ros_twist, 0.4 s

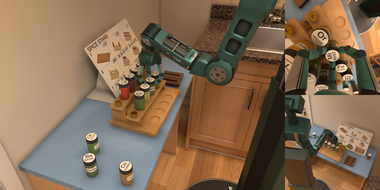R 382 -228 131, 0 0 -100, -13 99 0, 37, tips 0 -27 152, 23 13 152, -24 14 152. Base. Camera 382 666 680, 3 -82 -57, -100 -2 -3

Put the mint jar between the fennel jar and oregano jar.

twist: {linear: {x: -0.001, y: 0.001, z: 0.033}, angular: {x: 0.00, y: 0.00, z: 0.00}}
gripper: {position: 0.044}
thumb: {thumb_x: 0.000, thumb_y: -0.017, thumb_z: 0.003}
index: {index_x: 0.018, index_y: 0.009, index_z: 0.005}
middle: {middle_x: -0.018, middle_y: 0.009, middle_z: 0.005}
cmd_vel: {linear: {x: 0.000, y: 0.000}, angular: {z: 0.000}}
